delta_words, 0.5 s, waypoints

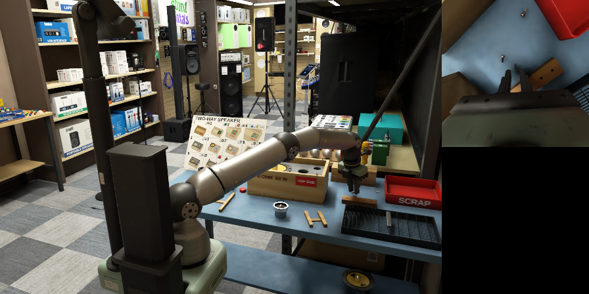R 526 618 1265, 18 98 11, 52 0 -85, 18. Base. Camera 655, -1 31 95, 100 4 0

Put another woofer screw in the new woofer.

R right 2 down 23 tipaway 0 B500500500
